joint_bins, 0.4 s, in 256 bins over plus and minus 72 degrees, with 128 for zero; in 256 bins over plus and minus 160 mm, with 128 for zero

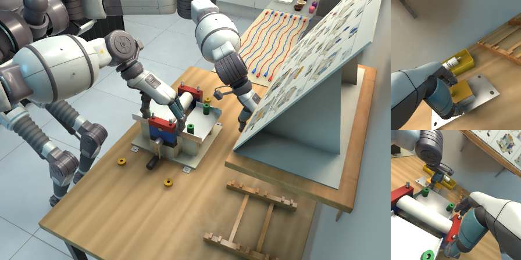R joints 146 46 -102 123 67 -77 81, 702 -95 953, 0 0 -100, 100 0 0, 100, tips 21 -2 153, 34 118 155, 9 118 155. L joints 129 31 -98 82 62 -62 61, 948 89 836, 0 -1 -100, -100 0 1, 44, tips 22 -25 153, 33 -89 155, 9 -89 154. Torso joints 284. Base. Camera 1121 -715 1607, -32 65 -68, 89 45 1

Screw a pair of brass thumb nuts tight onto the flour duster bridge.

133 136 132 132 136 129 115 159 128 140 128 128 117 128 128 118 128 138 131 131 140 133 117 132 62 128 128 128 128 128 128 128 128 128 128 128 128 128
